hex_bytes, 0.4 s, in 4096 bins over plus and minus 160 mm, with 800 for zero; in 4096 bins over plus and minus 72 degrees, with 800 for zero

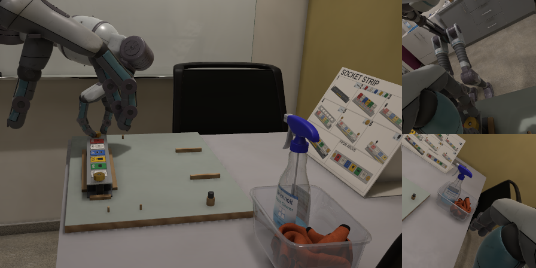R -173 175 598, 0 100 0, 97 0 24, 119, tips 21 -14 152, 30 130 154, 6 130 155. L -289 406 1258, -1 100 -1, 83 2 55, 18, tips 22 -39 153, 34 -77 155, 8 -77 155. Base. Camera 487, 1 31 95, 100 -5 0

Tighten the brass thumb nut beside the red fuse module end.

8008008008008008000008008008008008008008008008008047FD7DF7FA7F74D2C7580184E80480079C8007FF7AB801800800800
